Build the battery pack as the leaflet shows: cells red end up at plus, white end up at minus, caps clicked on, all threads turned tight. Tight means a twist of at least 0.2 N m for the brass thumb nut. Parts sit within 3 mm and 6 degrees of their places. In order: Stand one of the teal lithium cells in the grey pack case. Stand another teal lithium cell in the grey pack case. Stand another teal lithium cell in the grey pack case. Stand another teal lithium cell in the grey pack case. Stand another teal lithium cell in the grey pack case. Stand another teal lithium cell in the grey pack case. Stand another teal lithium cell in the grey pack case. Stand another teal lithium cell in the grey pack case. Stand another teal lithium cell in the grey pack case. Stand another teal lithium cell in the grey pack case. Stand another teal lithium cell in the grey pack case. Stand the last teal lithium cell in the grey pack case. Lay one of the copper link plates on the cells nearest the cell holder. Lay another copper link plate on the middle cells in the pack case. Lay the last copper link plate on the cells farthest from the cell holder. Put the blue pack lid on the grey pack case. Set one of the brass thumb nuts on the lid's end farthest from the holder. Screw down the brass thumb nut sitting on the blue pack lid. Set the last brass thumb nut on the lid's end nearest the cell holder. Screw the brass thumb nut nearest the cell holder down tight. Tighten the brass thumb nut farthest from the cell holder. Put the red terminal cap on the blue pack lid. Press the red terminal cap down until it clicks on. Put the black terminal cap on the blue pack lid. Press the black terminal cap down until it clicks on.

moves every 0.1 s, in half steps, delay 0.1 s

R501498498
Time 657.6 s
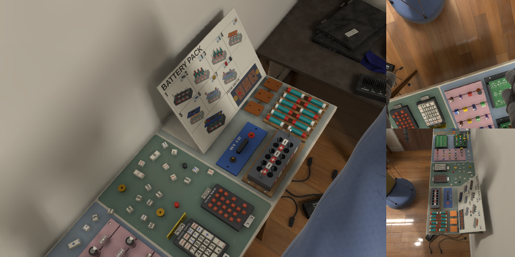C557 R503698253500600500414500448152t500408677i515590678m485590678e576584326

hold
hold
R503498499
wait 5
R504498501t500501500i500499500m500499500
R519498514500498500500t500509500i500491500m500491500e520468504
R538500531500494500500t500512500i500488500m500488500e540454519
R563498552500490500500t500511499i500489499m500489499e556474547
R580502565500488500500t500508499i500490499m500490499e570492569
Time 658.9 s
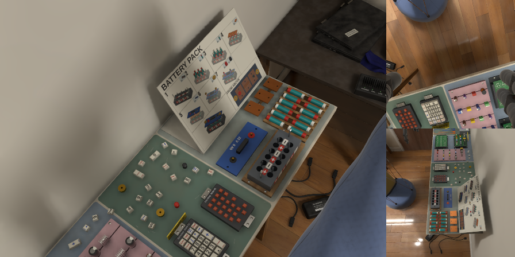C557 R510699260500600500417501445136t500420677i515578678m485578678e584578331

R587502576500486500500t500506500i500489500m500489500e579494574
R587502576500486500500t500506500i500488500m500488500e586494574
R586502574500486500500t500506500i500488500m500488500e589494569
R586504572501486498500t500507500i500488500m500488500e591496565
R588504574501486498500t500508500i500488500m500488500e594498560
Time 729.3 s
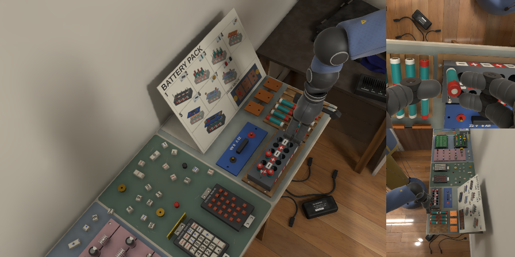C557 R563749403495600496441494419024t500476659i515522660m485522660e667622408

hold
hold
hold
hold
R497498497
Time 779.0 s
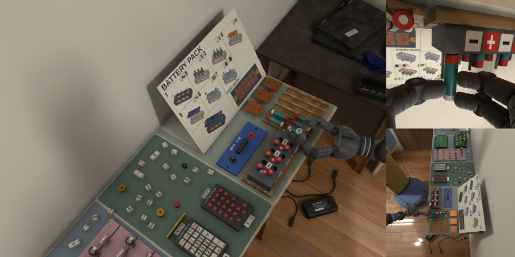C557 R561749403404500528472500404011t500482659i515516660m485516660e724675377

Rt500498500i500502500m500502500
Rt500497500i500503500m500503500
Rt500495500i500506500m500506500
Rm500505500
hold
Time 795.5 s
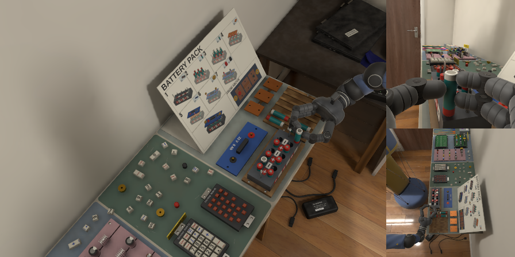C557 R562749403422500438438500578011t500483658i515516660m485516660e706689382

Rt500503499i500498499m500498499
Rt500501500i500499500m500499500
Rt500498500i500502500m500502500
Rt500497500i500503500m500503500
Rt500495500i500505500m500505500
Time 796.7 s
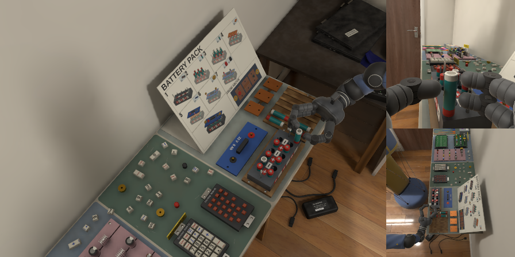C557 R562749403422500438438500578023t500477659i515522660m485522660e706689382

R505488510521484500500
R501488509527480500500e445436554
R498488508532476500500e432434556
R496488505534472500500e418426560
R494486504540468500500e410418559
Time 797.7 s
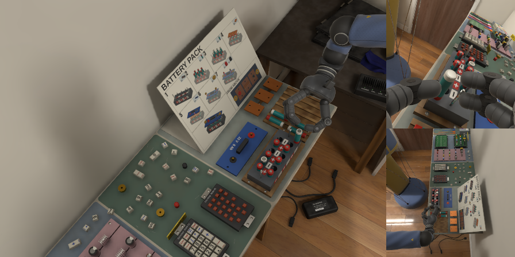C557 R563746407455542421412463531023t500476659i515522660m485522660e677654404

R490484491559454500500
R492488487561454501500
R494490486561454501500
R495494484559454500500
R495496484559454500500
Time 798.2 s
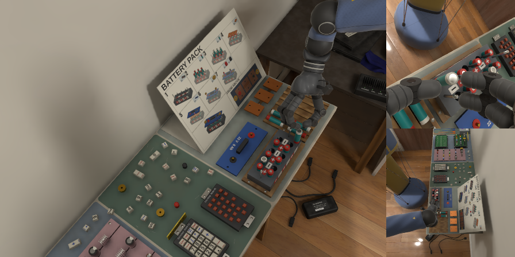C557 R562744405485583446414462465023t500476659i515522660m485522660e667627408

R497500484558456502500
R499504485552460502500
R500508487544468501500
R499512491535476501500
R498514493523484501500
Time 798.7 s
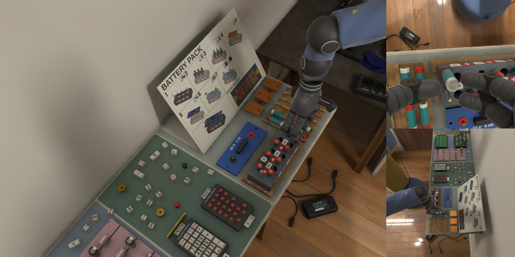C557 R562747403496599488436488424023t500476659i515522660m485522660e664617408

R498512493511492499500
R499508496
hold
hold
Rt500503500i500499500m500499500
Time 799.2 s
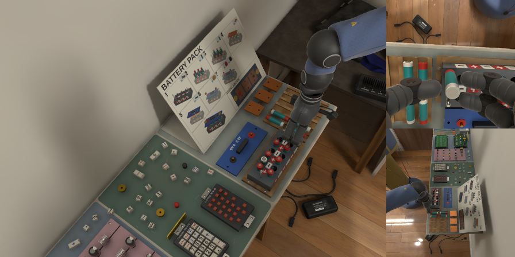C557 R562749403497600495441494420023t500476659i515522660m485522660e662618408

Rt500507500i500495500m500495500
Rt500506500
Rt500504500i500495500m500495500
Rt500503500i500495500m500495500
Ri500495500m500495500
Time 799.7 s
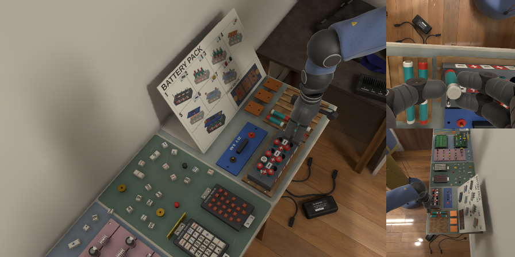C557 R562749403497600495441494420010t500483659i515516660m485516660e663618408

Rt500503500i500495500m500495500
Rt500500499i500500499m500500499
Rt500502498i500499499m500499499
Rt500504496i500498498m500497498
Rt500505497i500497498m500496498
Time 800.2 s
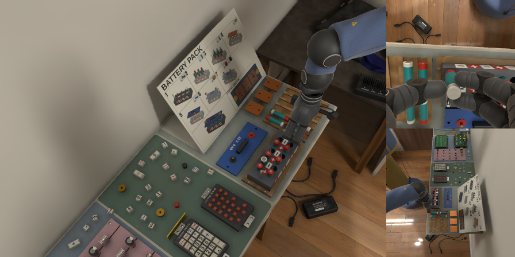C557 R562749403497600495441494420007t500484658i515514660m485514660e663618408

R499496497t500505497i500496498m500495498
R499492497t500505498
R499474496
R499452496
R492440491500502500500i500496499
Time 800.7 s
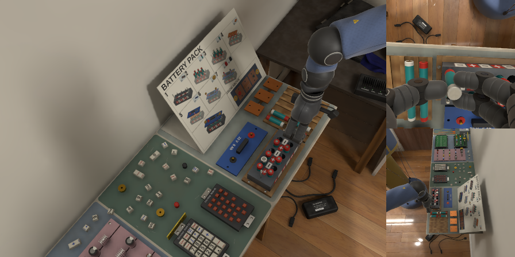C557 R562744403496600495441494420006t500485658i515513659m485513659e664615407

R485442481500506500500m500495498
R469458465500514500500e481482500
R455482450497522501500e467496504
R445496436497528501500
R439500428497532501500
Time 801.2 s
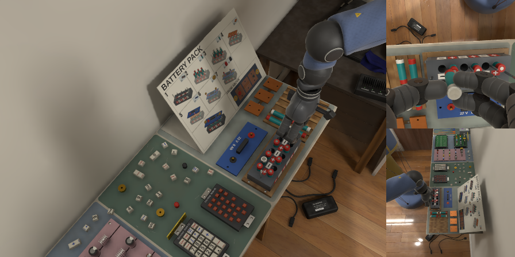C557 R555736395495600495431493428005t500485658i515512659m485513660e660611407

R444502434499530502500
R453508443499524502500e452518506
R469526461497516501500e469522505
R483544480497508501500
R494548492
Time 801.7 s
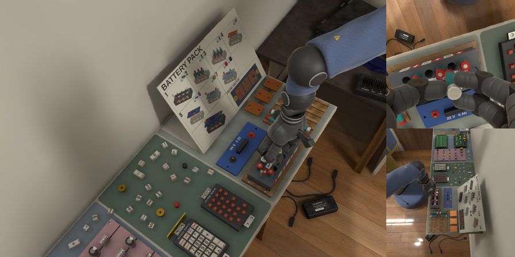C557 R542742380493600495416492446005t500485658i515512659m485513660e645617409

R499538497
R501522498
R499506497502502501500
hold
R499496496
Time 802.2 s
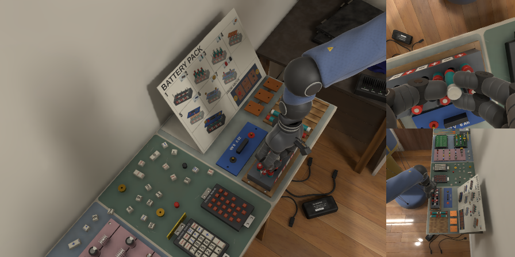C557 R542748380493600495416491447005t500485658i515512659m485513660e644622410

hold
hold
R497500497
R494502494
R496504494
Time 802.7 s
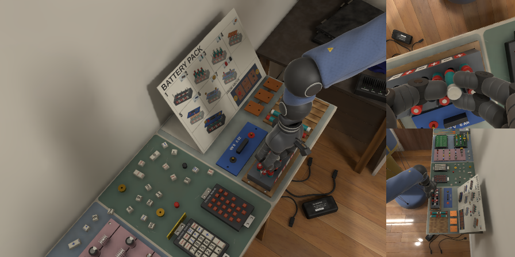C557 R542748380493600496416491447005t500485658i515512659m485513660e644622410

R497504497
R499504497
R499506497
R499514497
R499520497
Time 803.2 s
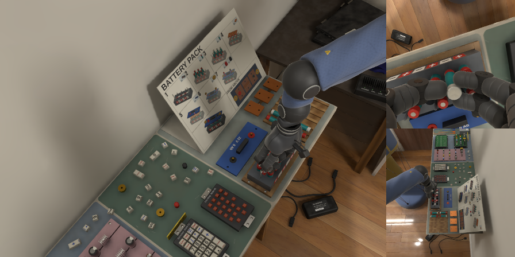C557 R542751380493600495416491446005t500485658i515512659m485513660e643624410

R501512498
hold
hold
hold
R499498497t500502499i500498499m500497498
Rt500501500i500499500m500499500
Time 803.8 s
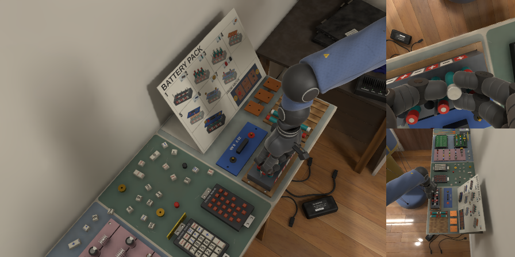C557 R542753380493600496416491446005t500485658i515512659m485513660e643626410

Rt500498500i500502500m500502500
Rt500497500i500503500m500503500
Rt500496500i500504500m500504500
Rt500495500i500506500m500505500
Rt500497500
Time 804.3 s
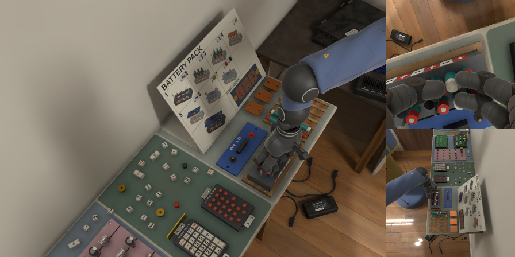C557 R542753380493600496416491447013t500481658i515516660m485517660e643626410

Rt500498500
hold
hold
R499486497
R499462497e507476498
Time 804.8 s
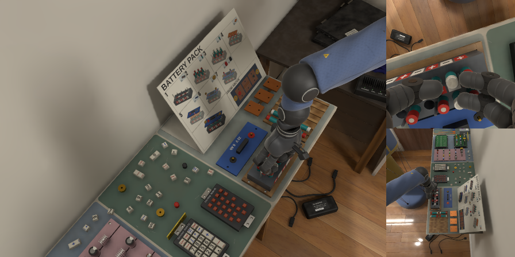C557 R542752380493600496416491447019t500478658i515520660m485520660e643625410

R501450511500496500500e511464497
R504452533500492500500
R510468560499488502500
R516486581497484503500
R518494596497480503500e535498496
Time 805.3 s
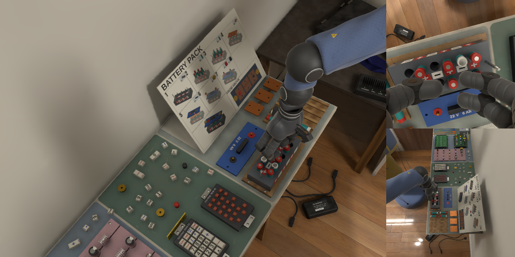C557 R543743390492600494420490441019t500478658i515520660m485520660e648618409

R517498604497478503500e528492496
R516500606499478504500
R519504605499478504500
R516516600499480504500
R516536593499482502500e486518504
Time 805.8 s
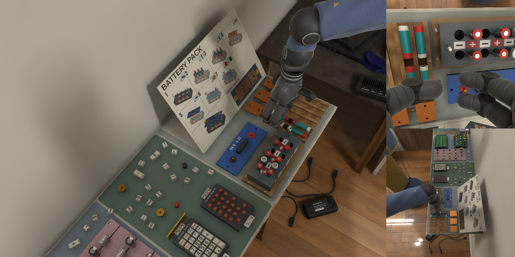C557 R549745421490599488436484425019t500478658i515520660m485520660e655618409

R514548580499484502500e475524505
R510552562499486502500
R508546540502490501500
R504536520
R501522504
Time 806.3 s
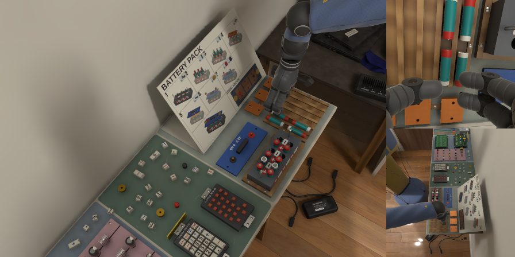C557 R551757437490598485445482419019t500478658i515520660m485520660e650623410

R501508498
hold
hold
hold
R497518497500504500500
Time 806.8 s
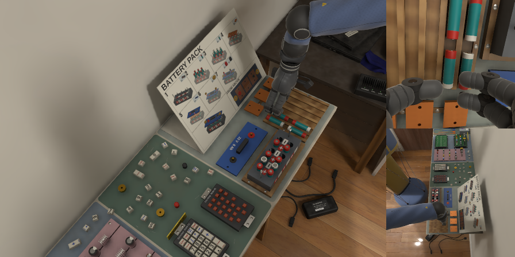C557 R551760437490599486445483419019t500478658i515520660m485520660e650625410

R497538495500506500500
R499542496500504500500
R499528497
R499514496
hold
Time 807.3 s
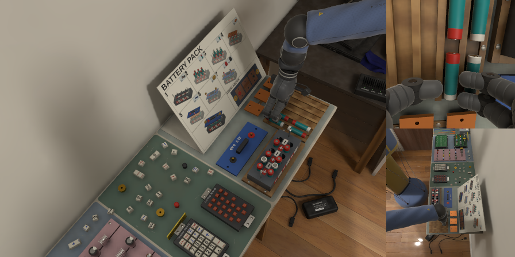C557 R551768437490598486442482420019t500478658i515519659m485519659e648631410

R501500498i500501501m500501501
hold
Ri500502501
Rm500502501
Ri500502502m500502502
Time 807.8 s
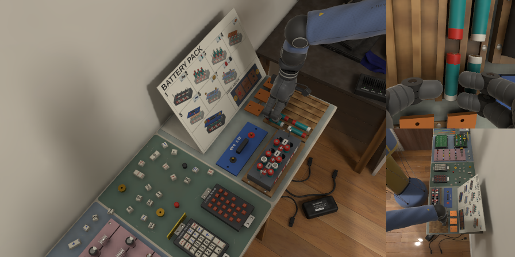C557 R551768437490598486442482420019t500478658i515520659m485519659e648632410

Rt500501501i500501502m500501502
Rt500505500i500496501m500496501
Rt500505500m500495500
Rt500505500i500495500m500495500
Rt500504500i500495500m500495500
Rt500500499i500499500m500499500
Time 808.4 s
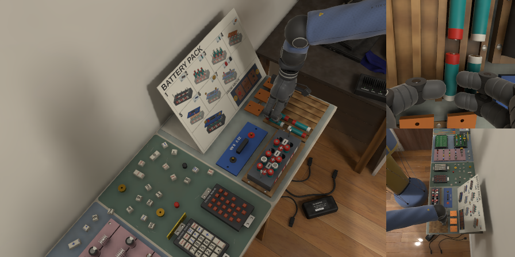C557 R551768437490598486442482420011t500482659i515516660m485516660e648632410

Rt500502497i500498498m500498498
Rt500504496i500496497m500496497
Rt500505497
Rt500506497m500495498
hold
R499494497
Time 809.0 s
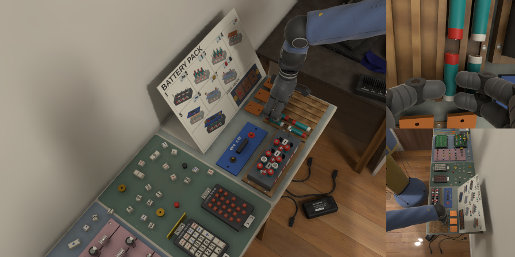C557 R551769437490598486442482420011t500482658i515515659m485515659e648632410

R499492497
R501476496e502488501
R501452496502502501500e511472499
R509442490507500511500e554474494
R521446481514498523500e609484487
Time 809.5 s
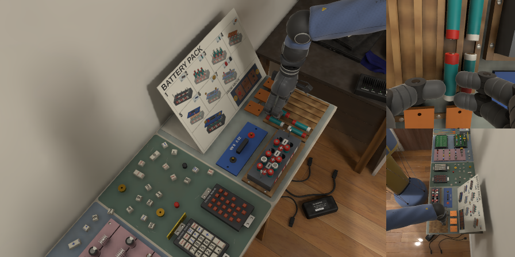C557 R552761436487598488443483420011t500482658i515515659m485515660e655626410

R533458477519496531500e635490478
R534466473522496536500e640500469
R532474472521496538500
R531480470523496541500
R529480467524496543500
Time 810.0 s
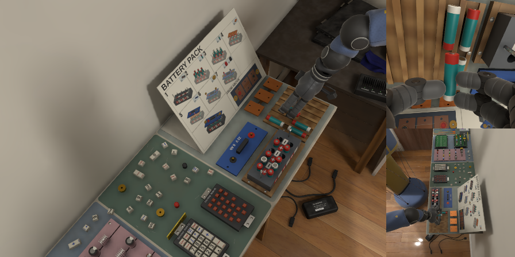C557 R560752430456589506451482414011t500482658i515515659m485515660e693628401

R528480465526494544500
R526482458528494549500
R522486452531494554500e625574418
R514488450532496552500e597570428
R506492449530496550500
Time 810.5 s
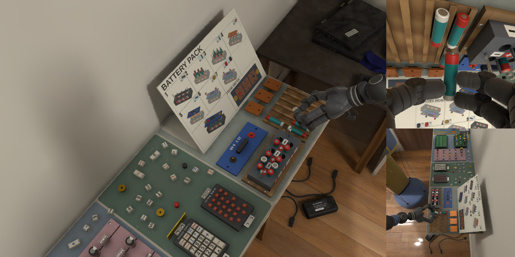C557 R565747421425562521462486409011t500482658i515515659m485515660e722641385

R499496449528494549500
R496500448529496547500
R493500449530496545500
R492502451526496542500e483580495
R493504458523496539500e472576502
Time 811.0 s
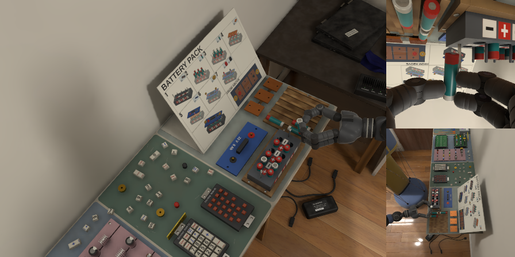C557 R563745407406516528471496404011t500482658i515515659m485515660e730664375

R489508469516498528500
R492512480510500516500
R494506487506500508500
R497500495
hold
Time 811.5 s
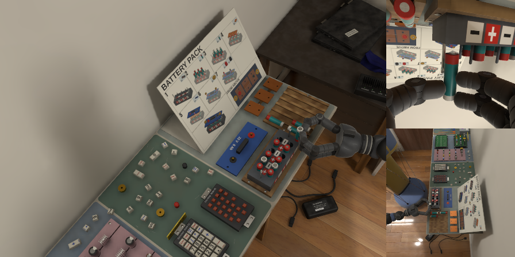C557 R562747403404501528472500404011t500482658i515516659m485515660e726673376

hold
R499504497
R497510497
R497510497
R499506497
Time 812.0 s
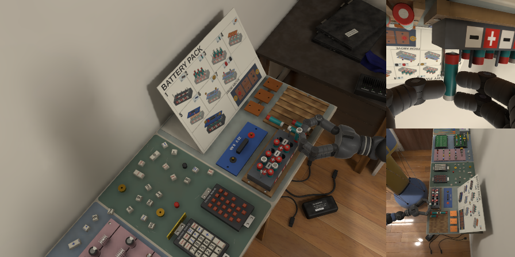C557 R561748403404500528472500404011t500482658i515516659m485515660e725674376

hold
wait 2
Rt500503498i500498499m500498499
Rt500499500i500499500m500499500
Rt500498500i500502500m500502500
Rt500497500i500503500m500503500
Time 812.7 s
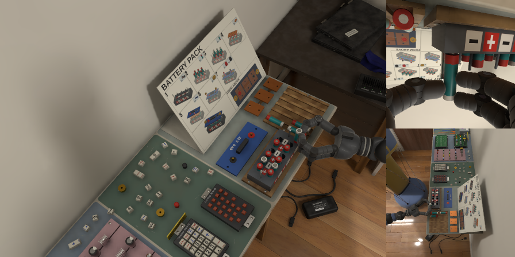C557 R561749403404500528472500404012t500481658i515515659m485515660e724675376

R499498497t500495500i500506500m500506500
Rm500505500
hold
hold
R503494497499500496500
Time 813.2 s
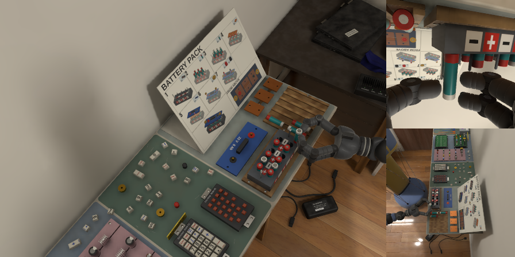C557 R561749403404500528472500404022t500477658i515521659m485521660e724675376

R513490494495502488500
R514486494486504477500
R511484493478506464500
R506482494475506454500e530414497
R504482495475506454500e517412507
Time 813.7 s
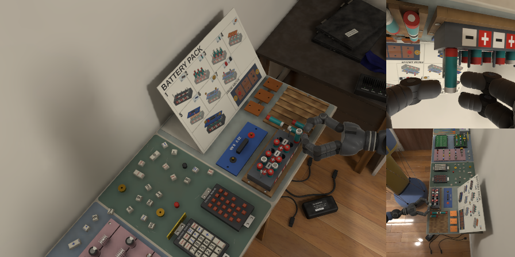C557 R564747402409528530467494406023t500476658i515521660m485521660e732660374

R499482497475506454500e501422515
R496482499475506454500e481430526
R494484500475506454500e461426542
R491484501475506454500e434424556
R489486503475506452500e405418568
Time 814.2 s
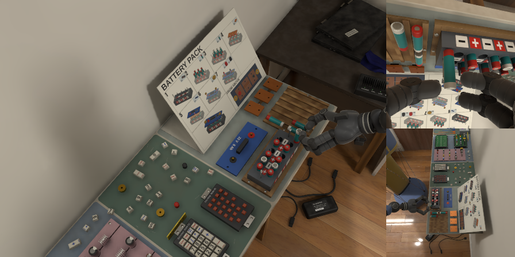C557 R565745401431568524458489410023t500476658i515521660m485521660e725641383

R486490504474506450500e380416579
R484492505473508447500e367436575
R484494505473508447500e358462570
R484500503473508447500e351462564
R487506502474508450500
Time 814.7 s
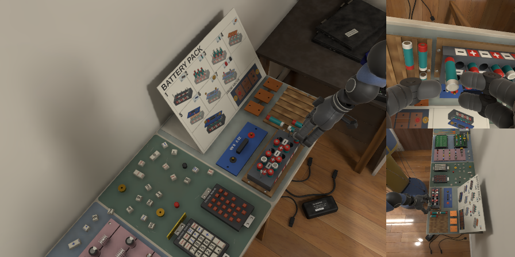C557 R564745403469595508447490416023t500476658i515521659m485521660e691626401

R487508502477508455500
R487512500481506462500
R490516497488504477500
R494516494494502487500
hold
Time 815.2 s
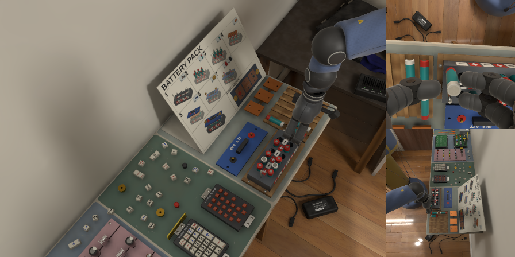C557 R562748404495600496441494420023t500476658i515521660m485522660e668622407

hold
hold
hold
hold
R499498497t500506500i500496500m500495500
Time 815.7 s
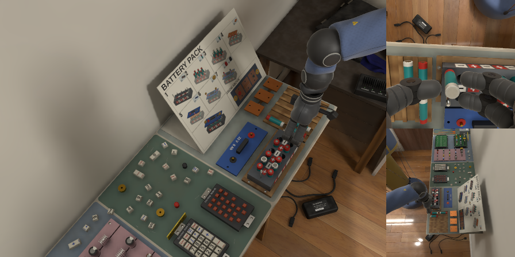C557 R562749403497600495441494420023t500476658i515521659m485522660e664622408

hold
Rt500506500i500496500
Ri500496500m500495500
Rt500503500i500496500m500495500
Rt500503500i500496500m500495500
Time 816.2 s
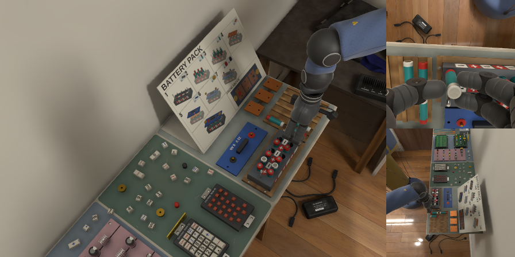C557 R562749403497600495441494420009t500483658i515516660m485515660e664622408

Rt500498500i500496500m500499500
Rt500500499i500499500m500499499
Rt500503498i500499499m500498499
Rt500505498i500499499m500498499
Rt500504498
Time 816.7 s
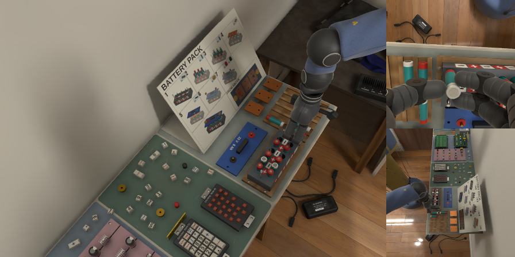C557 R562749403497600495441494420008t500484658i515514660m485513660e664622408

R499496497i500497499m500497499
R499484497t500503499m500496499
R499458497
R493442496500502500500t500504499i500497499e508470496
R482438492500508500500i500496498e497466497
